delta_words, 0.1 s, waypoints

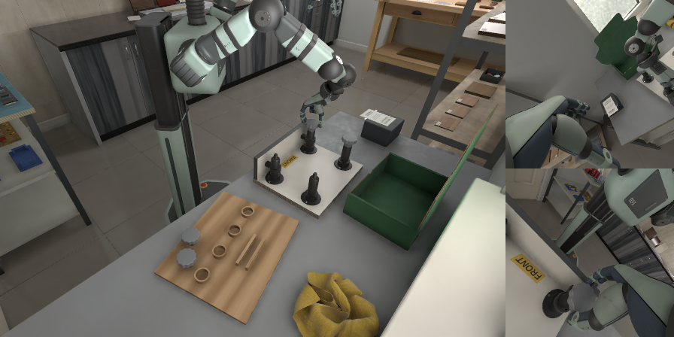R 204 534 880, 8 99 -8, -70 12 70, 52, tips 13 7 105, 19 72 106, 5 71 106, -8 34 55. L 241 246 1133, 0 100 1, -87 -1 50, 81, tips 13 10 103, 18 -89 104, 3 -89 105, -11 -90 102. Base. Camera 669, 0 65 76, 100 0 0

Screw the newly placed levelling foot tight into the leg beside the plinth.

R left 1 down 2 cw 1 close 9t500505500i501496500m500495500r500500500 L near 1 ccw 1 B500500500
